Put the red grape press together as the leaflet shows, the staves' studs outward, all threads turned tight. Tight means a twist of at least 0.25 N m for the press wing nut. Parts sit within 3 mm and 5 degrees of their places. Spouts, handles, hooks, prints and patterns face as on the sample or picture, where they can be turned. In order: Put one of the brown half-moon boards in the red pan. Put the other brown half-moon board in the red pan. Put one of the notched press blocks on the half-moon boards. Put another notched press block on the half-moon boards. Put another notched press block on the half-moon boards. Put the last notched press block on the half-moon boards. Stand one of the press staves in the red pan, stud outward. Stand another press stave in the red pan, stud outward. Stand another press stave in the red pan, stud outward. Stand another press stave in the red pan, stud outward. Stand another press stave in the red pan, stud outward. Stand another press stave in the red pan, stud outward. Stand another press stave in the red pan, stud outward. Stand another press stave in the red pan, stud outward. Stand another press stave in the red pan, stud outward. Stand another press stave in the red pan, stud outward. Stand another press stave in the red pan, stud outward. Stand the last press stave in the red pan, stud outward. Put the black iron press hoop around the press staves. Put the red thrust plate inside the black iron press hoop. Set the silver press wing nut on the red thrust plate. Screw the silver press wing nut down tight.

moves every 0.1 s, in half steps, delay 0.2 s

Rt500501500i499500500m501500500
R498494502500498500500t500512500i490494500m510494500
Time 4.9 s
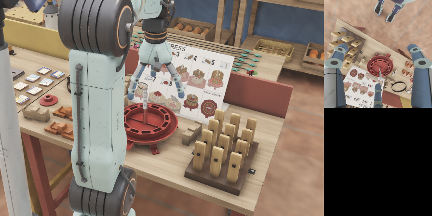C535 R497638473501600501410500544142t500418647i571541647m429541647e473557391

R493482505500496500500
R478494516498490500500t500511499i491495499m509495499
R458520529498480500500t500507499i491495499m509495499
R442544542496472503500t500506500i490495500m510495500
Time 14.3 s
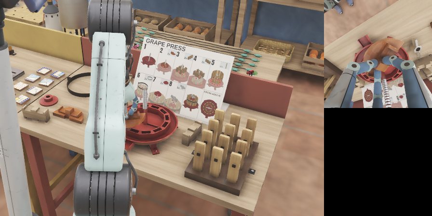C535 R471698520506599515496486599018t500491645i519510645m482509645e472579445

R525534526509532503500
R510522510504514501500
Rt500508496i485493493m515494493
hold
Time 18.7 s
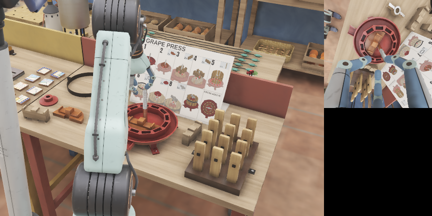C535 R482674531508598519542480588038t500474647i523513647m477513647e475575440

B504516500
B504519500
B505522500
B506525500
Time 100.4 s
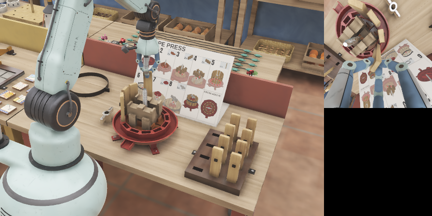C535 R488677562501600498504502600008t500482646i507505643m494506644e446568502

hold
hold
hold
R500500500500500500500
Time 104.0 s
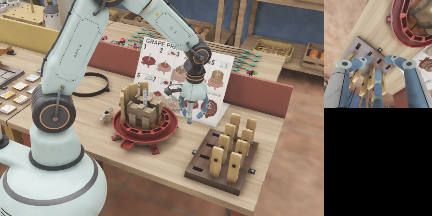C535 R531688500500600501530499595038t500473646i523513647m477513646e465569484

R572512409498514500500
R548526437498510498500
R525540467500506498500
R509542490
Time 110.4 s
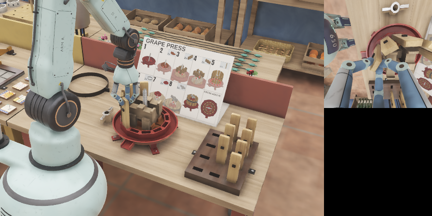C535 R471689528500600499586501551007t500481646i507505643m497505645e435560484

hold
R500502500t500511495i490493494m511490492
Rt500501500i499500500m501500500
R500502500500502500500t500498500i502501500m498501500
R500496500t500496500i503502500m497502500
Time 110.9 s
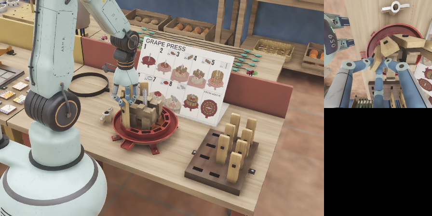C535 R471690528500600499586501551007t500481646i507505643m497505645e436560485

R500480500t500490500i510505501m486507500
R504462497500504500500t500489500i511506502m484507501
R528462485500524500500t500494500i511505502m485506500
R558474472500550500500t500502500i507503502m491503501
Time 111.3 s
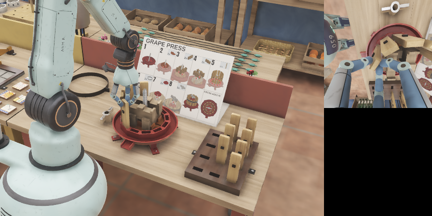C535 R471688528500600499586501551017t500476646i511508644m492508646e435560484

R583490462500570498500i504502501m495501500
R598502455500582498500i503501501
R601506452500588498500
R603506450498590498500
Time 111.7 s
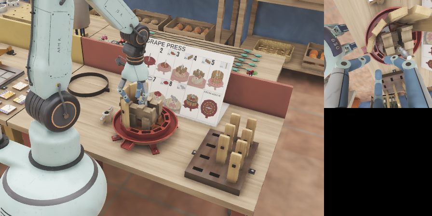C535 R482682523500600499598500519037t500472646i522513646m478514647e435559481

R605506450498590498500
R605508452499590496500
R603508450499590496500
R603506450498588498500
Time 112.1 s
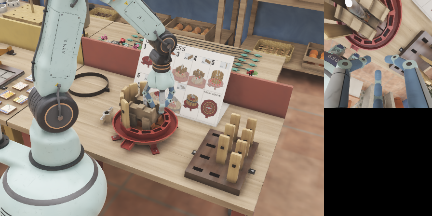C535 R504684512499600500589501454038t500473646i523513647m477514646e446562484

R605506450498590498500
R605508452499590496500
R603508452499588496500
R605508450500590498500
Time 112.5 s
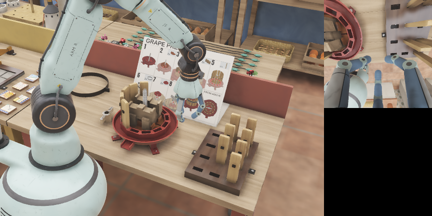C535 R527685500499600500541500409038t500473646i523513647m477514646e461567484

R603514452500588498500
R592524458500578498500
R555538475498546498500
R519548493498516498500
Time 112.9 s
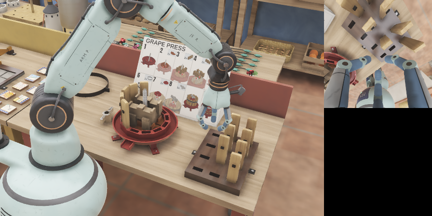C535 R549687490500600500475500403038t500473646i523513647m477514646e477576481

R502548502
R498538500
R500522500
hold
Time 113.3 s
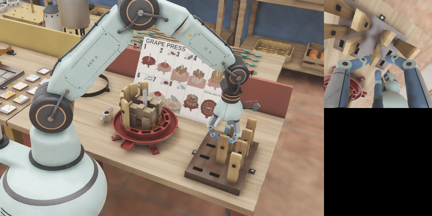C535 R556696486500600499455500410038t500473646i523513647m477514646e485583480

hold
hold
hold
Rt500505500i495498500m504498500
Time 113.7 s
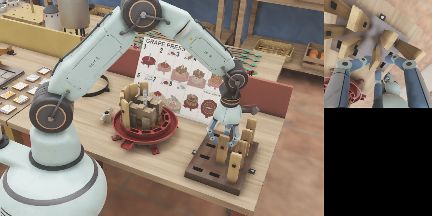C535 R556699486501600499456500410038t500473646i523513647m477514646e486584481

hold
Ri495498500m504497500
Rt500505500i495497500m504497500
Ri496497500m504497500
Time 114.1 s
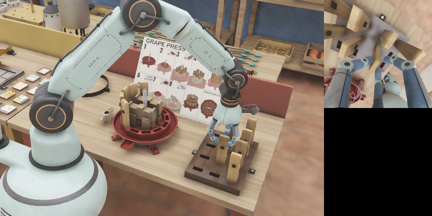C535 R556699486501600499456500410030t500477646i520512647m480512646e486583481

Rt500505500i496497500m504498500
Rt500505500i495497500m504498500
Rt500499500i499499500m504497500
Rt500499500m504497500
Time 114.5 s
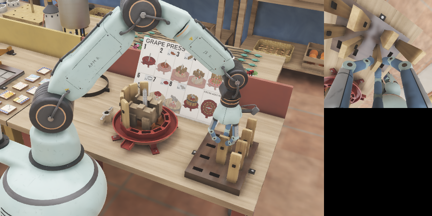C535 R556699486501600499456500410021t500481647i516509647m484510647e486583481

Rm505497499
Rm505497499
Rm505497500
Rt500506498i494496497m505496497
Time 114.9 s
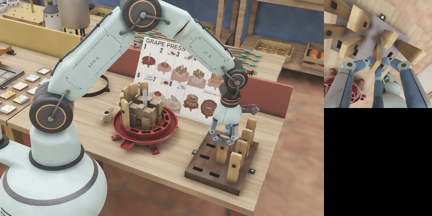C535 R556699486501600499456500410019t500480647i515509647m487508647e486583481

Rt500515493i483490490m514491490
Rt500522488i475486483m522486482
Rt500524486i478486483m521484482
R500490500i484486487m518484485
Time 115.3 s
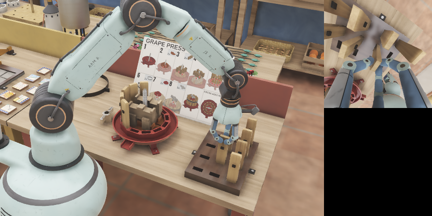C535 R556699486501600499456500410010t500482647i508507644m494507644e486583481

R500472500m517484485
R493460509500490500500t500522488i485485488m516483486
R482456527500470500500
R472464547500448500500
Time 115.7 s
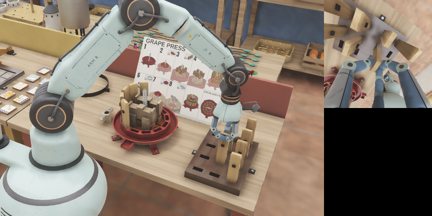C535 R556695487501600500457500410007t500483646i506507643m495507643e485582480

R460478566498430500500i486484488m515482486
R456486574498418502500
R454486577500414502500
R454488577500416502500
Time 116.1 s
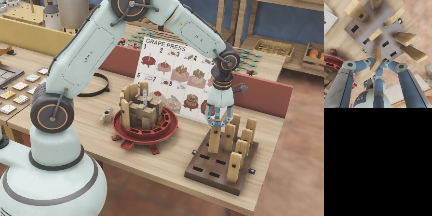C535 R549688498501600499498499400007t500482646i506506643m495506644e478578484

R454486577500414502500t500523487i487484488m514482486
R454488577500414502500
R456488576500416502500
R454488577500414502500i488484489m513481487
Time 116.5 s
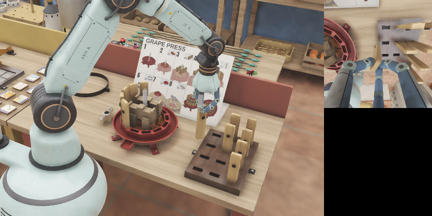C535 R540686515501600499559498419007t500482646i506506643m495506644e471575490

R452486575500414502500
R452486573500416502500
R451486571500416502500t500524486i489484489
R447488570501416504500
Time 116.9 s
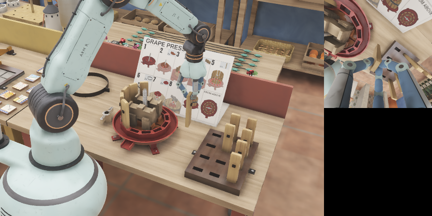C535 R529683532501600498596499471007t500482646i506506643m495506644e465573495

R443488569501414504500i490484490m512481487
R440486565500414502500
R435486560500416502500
R428488553501418504500t500525486i491484491m511480488
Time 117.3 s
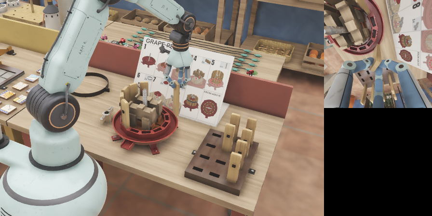C535 R517680547500600498594500535007t500482646i506506643m495506644e460573500

R421488550501416504500
R433496538500430502500
R459514521500458502500
R481520509500480502500t500525485i492483491m510480488
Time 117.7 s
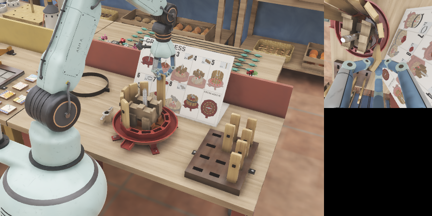C535 R501677559500600498556502583007t500482646i507505644m495505644e453571502

R495510505500492502500
hold
R500500500i493483491m509480488
hold
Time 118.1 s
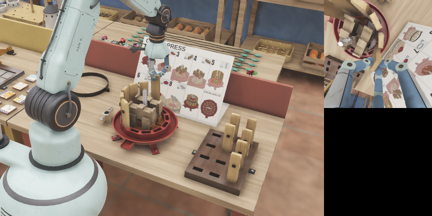C535 R498680561500600498543502590007t500481646i507505644m495505644e451571504

hold
hold
Rt500526485i494483492m509481489
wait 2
R500504500502502502500
R500510502504504501500
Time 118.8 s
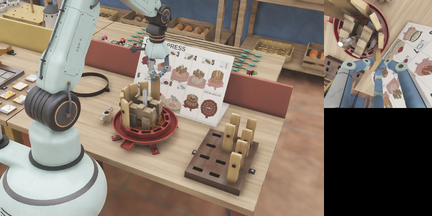C535 R498680561500600498544502590007t500481646i507505644m495505644e451571504

R500522502
R498534500
R500538500
R500536500t500527484
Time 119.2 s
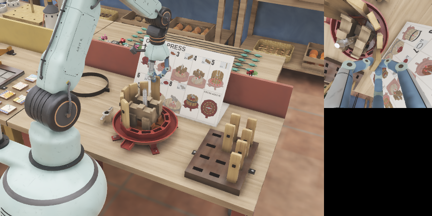C535 R498683561499600500545501589007t500481646i507505644m495505644e452572505

R500520500502500500500
hold
R500500498
hold
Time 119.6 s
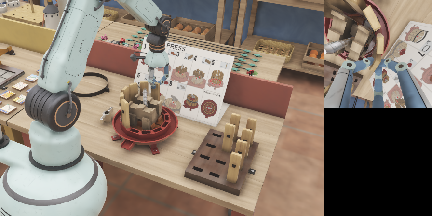C535 R497690561499600500545500589007t500481646i507505644m495505644e454574507

Rt500521489i493491495m509488492
R500502500t500507497i498496499m502495498
Rt500499500i501500500m499500500
Rt500497500i503501500m497501500
R500498500t500495500i505502500m496502500
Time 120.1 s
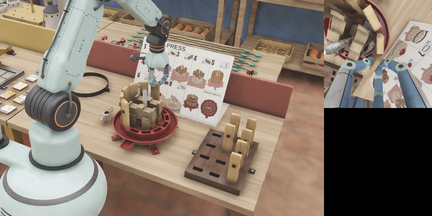C535 R497690561499600501545500589008t500481646i507505644m495505644e454574507

R500482500t500490499i515507501m484508501
R504462497t500490500i515508502m483508502
R518452485t500497500i511506502m487506502
R537456469t500502500
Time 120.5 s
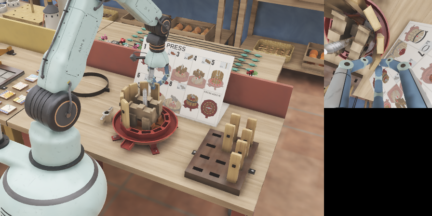C535 R497688561499600500545500589020t500475647i512508644m490508644e454573506

R566480448t500504500
R588504432
R596516423
R598516423500498498500
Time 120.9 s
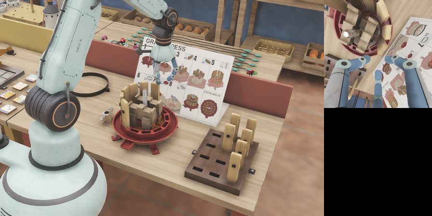C535 R506680554499600501545500589039t500472646i523513646m477514646e454571501

R596516423
R596516423
R596516423
R596516423
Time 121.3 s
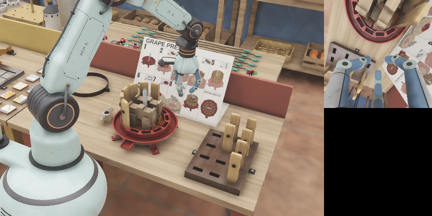C535 R527684537499600501544500590038t500473646i523513646m477514646e465574498

R596516423499500496500
R596516423
R593516425
R584520433
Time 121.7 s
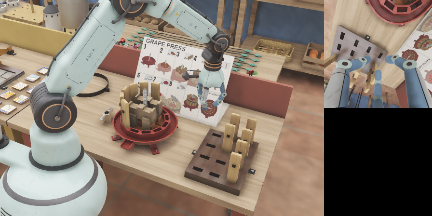C535 R548687520500600501544500590038t500473646i523513646m477514646e477580493

R554530458
R525540482
R507542495
R500536500
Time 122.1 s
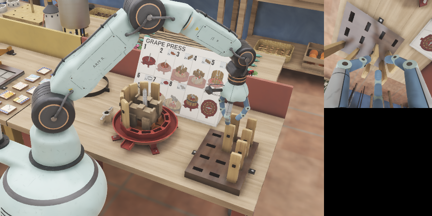C535 R565692506500600500544500590038t500473646i523513646m477514646e489589488

R498520502
hold
hold
hold
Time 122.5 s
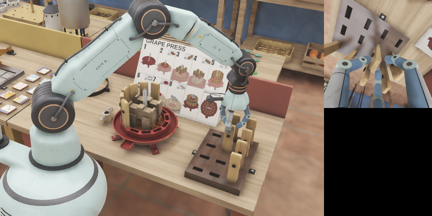C535 R566699506501600500544500590038t500473646i523513646m477514646e492592489

hold
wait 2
Rt500505500i496498500m504497500
hold
Rt500505500
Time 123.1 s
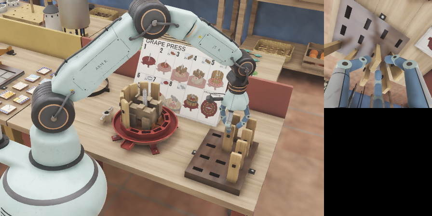C535 R566699506501600500544500590038t500473646i523513646m477514646e492592489

Rt500505500i496498500m504498500
Rt500505500i496498500m504498500
Rt500505500i496498500m504498500
Rt500505500i496498500m504498500
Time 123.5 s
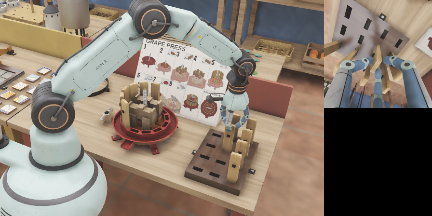C535 R566699506501600500544500590025t500481647i518511646m482510646e492592489

Rt500499500i496497500m504497500
Rt500499500i496497500m499500500
Ri496496500
Ri495497500
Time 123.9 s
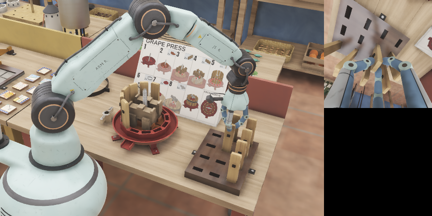C535 R566699506501600500544500590020t500481647i515510647m485509647e492592489

Rt500504498i497497498m504497498
Rt500513494i487492491m516491492
Rt500521489i479486483m525485484
R500494500t500523487i477484481m524485483
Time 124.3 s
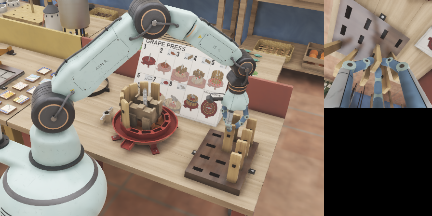C535 R566699506501600500544500590018t500481647i511508647m485509646e492592489

R500476500t500523487i483484486m515486488
R490460500t500523487i484484487m513486490
R465454498t500522488i485484487
R435460497
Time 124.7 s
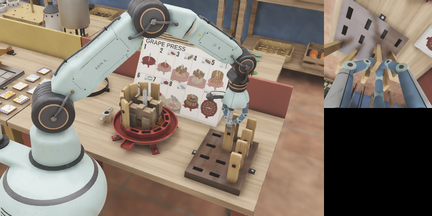C535 R565696506501600500544500590008t500483646i505507643m494507643e491591489

R402470494i486483487m513485489
R379478494498498500500
R374480497
R374480501498500502500i481486485m518487486
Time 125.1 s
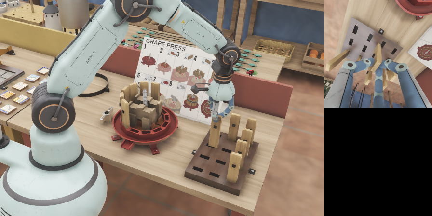C535 R549688505501600500544499590008t500483646i505506643m494507643e479580487

R376480509
R377482517
R376482525
R378480533498500502500
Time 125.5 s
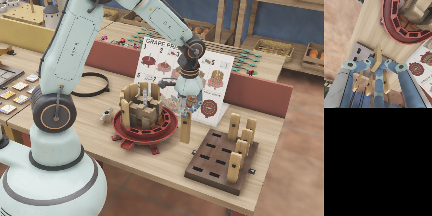C535 R522684506502600499544500590007t500483646i505507643m494507643e459567485

R381480540
R386480546499500504500
R390482545
R409490538
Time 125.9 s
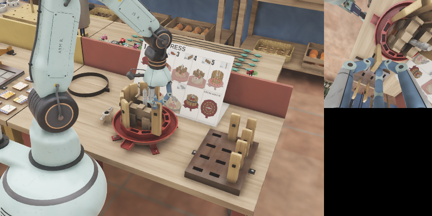C535 R496680514501600498544501590007t500483646i505507643m494507643e440560481

R440506526
R470518515
hold
hold
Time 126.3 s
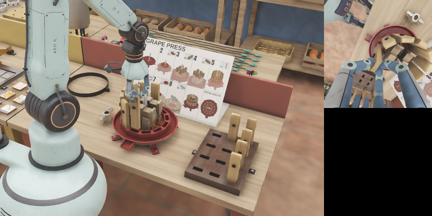C535 R479679520501600498544501590007t500483646i505507643m494507643e431558477

hold
hold
hold
hold
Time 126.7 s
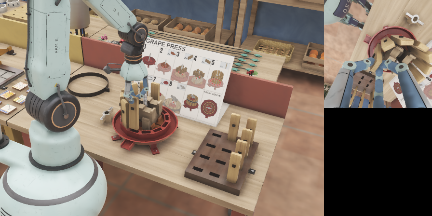C535 R478680521500600499544501590007t500483646i505507643m494507643e432558478

hold
R498510500500498498500
R498522500
R498532500
R500534502
R500532502
